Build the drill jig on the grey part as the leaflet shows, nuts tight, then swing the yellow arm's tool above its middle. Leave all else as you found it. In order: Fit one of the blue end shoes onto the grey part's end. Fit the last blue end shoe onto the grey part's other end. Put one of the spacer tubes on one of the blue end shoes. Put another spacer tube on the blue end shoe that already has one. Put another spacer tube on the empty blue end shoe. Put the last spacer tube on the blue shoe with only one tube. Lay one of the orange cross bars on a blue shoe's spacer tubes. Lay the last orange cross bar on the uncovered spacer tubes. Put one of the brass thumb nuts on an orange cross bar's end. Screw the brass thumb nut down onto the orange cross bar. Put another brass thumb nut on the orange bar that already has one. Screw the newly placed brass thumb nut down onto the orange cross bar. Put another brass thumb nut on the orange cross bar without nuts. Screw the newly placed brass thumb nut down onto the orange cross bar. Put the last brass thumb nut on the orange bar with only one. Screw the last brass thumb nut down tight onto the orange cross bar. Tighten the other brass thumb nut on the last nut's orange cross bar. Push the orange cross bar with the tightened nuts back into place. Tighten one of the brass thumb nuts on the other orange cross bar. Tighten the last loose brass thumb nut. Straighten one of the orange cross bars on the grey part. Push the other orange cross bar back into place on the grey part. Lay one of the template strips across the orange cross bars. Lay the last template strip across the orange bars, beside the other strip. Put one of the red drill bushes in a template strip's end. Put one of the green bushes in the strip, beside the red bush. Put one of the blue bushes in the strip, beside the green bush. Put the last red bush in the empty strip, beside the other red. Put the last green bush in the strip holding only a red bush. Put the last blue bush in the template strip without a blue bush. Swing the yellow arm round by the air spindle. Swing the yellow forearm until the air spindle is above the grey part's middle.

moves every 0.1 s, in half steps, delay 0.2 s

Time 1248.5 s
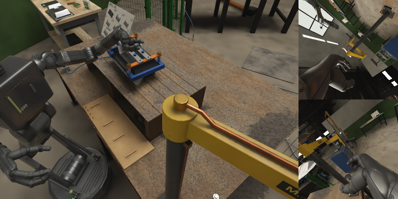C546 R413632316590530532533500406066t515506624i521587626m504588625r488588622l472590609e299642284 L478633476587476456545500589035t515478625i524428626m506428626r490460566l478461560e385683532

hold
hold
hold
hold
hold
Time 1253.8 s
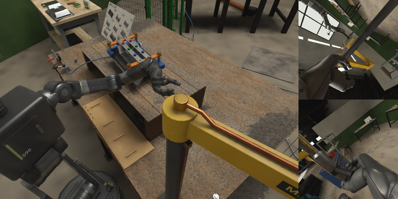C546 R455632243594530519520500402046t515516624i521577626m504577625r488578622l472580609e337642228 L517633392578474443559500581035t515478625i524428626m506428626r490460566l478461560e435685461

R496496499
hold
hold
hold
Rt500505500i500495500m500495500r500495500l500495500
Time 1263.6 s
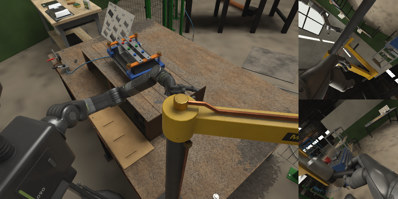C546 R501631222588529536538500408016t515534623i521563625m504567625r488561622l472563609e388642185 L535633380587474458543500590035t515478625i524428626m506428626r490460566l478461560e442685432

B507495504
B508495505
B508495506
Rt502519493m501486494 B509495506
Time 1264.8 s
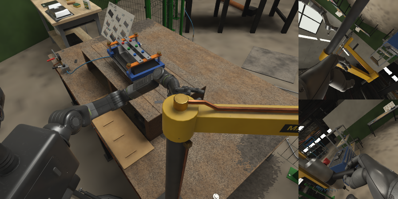C546 R513631218587529540542500409016t515535623i521563625m504568625r488561622l472563609e402642176 L540633378589474462539500592035t515478625i524428626m506428626r490460566l478461560e444685426

B504498502
hold
hold
B501499501
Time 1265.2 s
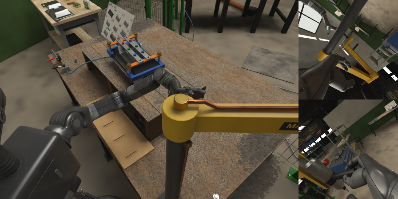C546 R515631217586529541543500410016t515535623i521563625m504568626r488561622l472563609e404642175 L541633377589474463539500592035t515478625i524428626m506428626r490460566l478461560e445685425

Rt503518494m501484493 B502498501
B503498502
B504497503
B505496504
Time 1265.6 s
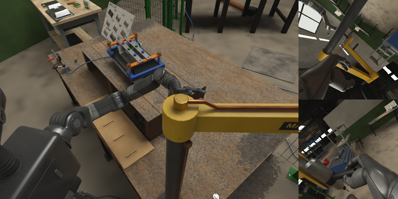C546 R515631217586529541543500410016t515534623i521563625m504568626r488561622l472563609e405642174 L541633377589474463538500592035t515478625i524428626m506428626r490460566l478461560e445685424

B507496504
B508496505
B508495505
B508494505
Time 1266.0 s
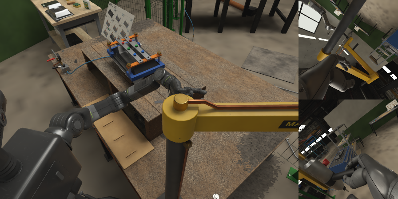C546 R519631216586529542544500410016t515534623i521563625m504567626r488561622l472563609e409642172 L543633377590474464537500593035t515478625i524428626m506428626r490460566l478461560e446685423

B509494505
B509494506
B509494506
B508495506
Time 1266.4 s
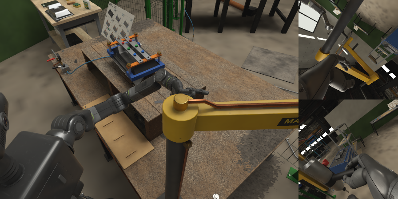C546 R523631215585529544546500411016t515534623i521563625m504567626r488561622l472563609e414642169 L545633376590474466536500593035t515478625i524428626m506428626r490460566l478461560e447685420

B508495505
B507495504
B507496504
B505497504
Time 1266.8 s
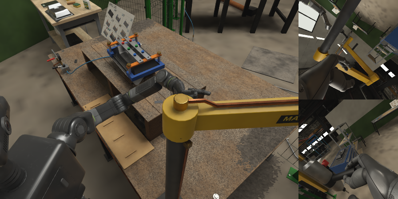C546 R527631214584529545547500412016t515534623i521562625m504568626r488561622l472563609e418642166 L546633375591474467534500594035t515478625i524428626m506428626r490460566l478461560e448685418

B504497503
B503498502
hold
B501500500
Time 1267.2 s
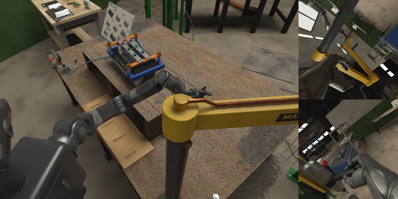C546 R530631213584529546548500412016t515534623i521562625m504568626r488561622l472563609e421642165 L547633375591474468533500594035t515478625i524428626m506428626r490460566l478461560e448685417

B501499501
B502498502
B504497502
Ri499490497m500484492 B505497503
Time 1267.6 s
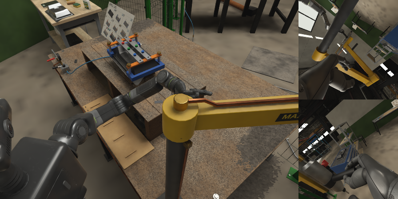C546 R530631213584529546548500412016t515534623i521562625m504568626r488561622l472563609e422642164 L547633375591474468533500594035t515478625i524428626m506428626r490460566l478461560e449685416

B506496504
B507496505
B508495505
B509495505
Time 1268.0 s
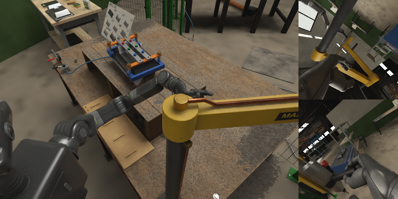C546 R533631213583529547549500413016t515534623i521562625m503568626r488561622l472563609e426642163 L548633374592474469532500595035t515478625i524428626m506428626r490460566l478461560e449685415

B509494505
B509494506
Rt504518494m502483491 B509494506
B509495506
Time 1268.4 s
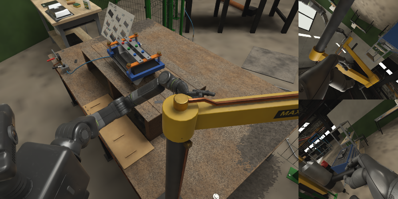C546 R538631212582529548551500414016t515534623i521562625m503568626r488561622l472563609e431642160 L551633373592474470531500595035t515478625i524428626m506428626r490460566l478461560e451685413

B508495505
B507495504
B506496504
B505497503
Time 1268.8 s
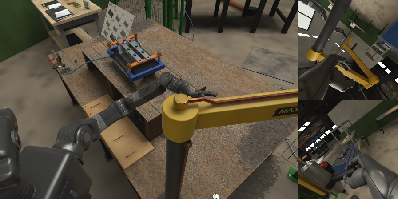C546 R542631211582529550552500415017t515534623i521562625m505568626r488561622l472563609e436642157 L553633373593474472529500596035t515478625i524428626m506428626r490460566l478461560e452685410

B504498503
B502498502
hold
B501499500
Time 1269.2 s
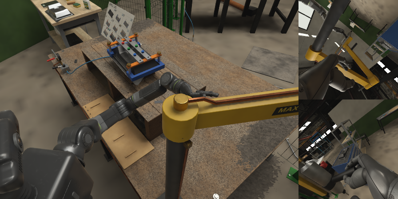C546 R544631211581529551553500415017t515534623i521563625m505568626r488561622l472563609e439642156 L553633372593474473528500596035t515478625i524428626m506428626r490460566l478461560e452685409

B503499501
hold
hold
hold
